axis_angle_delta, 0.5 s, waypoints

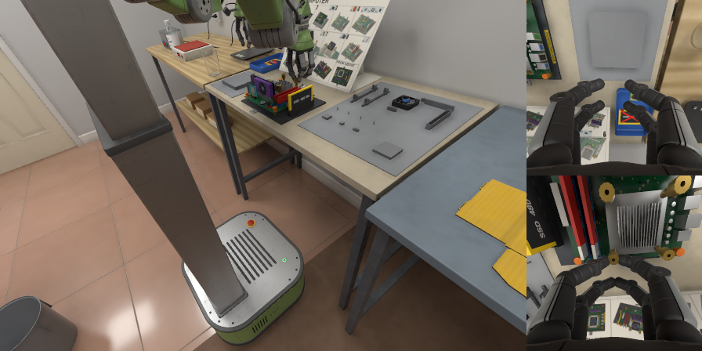R 468 97 871, 0 0 -100, 11 99 0, 9, tips 17 -13 146, 18 13 146, -18 6 143, -18 -5 143. L 460 398 952, 0 0 -100, 4 100 0, 28, tips 18 22 146, 18 -22 147, -18 -23 147, -18 22 146. Base. Camera -132 -549 1193, 37 65 -66, 80 -59 -13

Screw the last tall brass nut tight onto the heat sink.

right position: -0.1 0.0 1.8; rotation: -0.03 0.81 0.59 0.1; gripper: 1.9; thumb: 0.0 -0.5 0.0; index: 0.0 0.5 0.0; middle: 0.0 0.5 0.1; ring: 0.0 -0.5 0.0
left position: 0.0 0.0 0.0; gripper: 2.8; index: 0.0 0.1 0.0; middle: 0.0 0.0 0.0; ring: 0.0 0.0 0.0
base: 0.0 0.0 0.0
